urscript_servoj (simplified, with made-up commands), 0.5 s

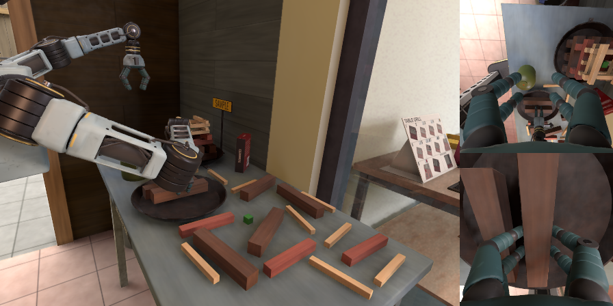R joints 57 30 -67 91 -118 95 -20, 486 -120 899, 0 0 -100, -28 -96 0, 33, tips 19 -23 130, 19 26 131, -19 26 131, -19 -23 131. L joints 116 32 -96 52 -77 109 6, 572 281 1219, 0 0 -100, 97 -26 0, 45, tips 19 31 131, 19 -30 131, -19 -30 131, -19 31 131. Torso joints 739. Base. Camera -44 -778 1321, 73 60 -32, 64 -76 5
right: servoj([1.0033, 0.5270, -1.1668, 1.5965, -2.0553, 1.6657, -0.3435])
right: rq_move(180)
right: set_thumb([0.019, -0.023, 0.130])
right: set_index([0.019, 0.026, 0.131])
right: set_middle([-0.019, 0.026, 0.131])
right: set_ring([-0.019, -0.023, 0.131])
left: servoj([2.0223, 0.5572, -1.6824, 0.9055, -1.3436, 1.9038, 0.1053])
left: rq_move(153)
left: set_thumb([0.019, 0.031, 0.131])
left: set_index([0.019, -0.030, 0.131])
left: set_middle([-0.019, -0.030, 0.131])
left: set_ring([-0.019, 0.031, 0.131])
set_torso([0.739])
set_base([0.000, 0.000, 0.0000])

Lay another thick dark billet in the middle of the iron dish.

right: servoj([0.9863, 0.5235, -1.1812, 1.5769, -2.0724, 1.6350, -0.3519])
right: rq_move(214)
right: set_thumb([0.019, 0.001, 0.120])
right: set_index([0.019, -0.011, 0.114])
right: set_middle([-0.019, -0.011, 0.113])
right: set_ring([-0.019, 0.011, 0.114])
left: set_index([0.019, -0.031, 0.131])
left: set_middle([-0.019, -0.031, 0.131])
set_base([0.000, 0.000, 0.0001])
